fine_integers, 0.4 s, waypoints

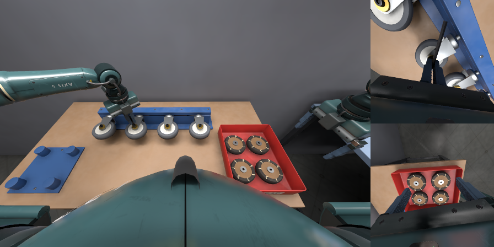R 328 -419 205, 1 0 -100, -99 -16 -1, 109. L 464 235 142, 0 -1 -100, 64 -77 1, 5. Base. Head 0 50. Camera 106 0 547, 64 0 -76, 0 -100 0
32759,-41948,20533,-23904,20267,-28,10890,46390,23524,14187,29445,10569,-72,530,0,0,0,10,8713

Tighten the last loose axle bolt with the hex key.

32778,-41917,20542,-23907,20237,69,10890,46432,23577,14019,29458,10586,-38,1630,-1,-40,0,32,8708
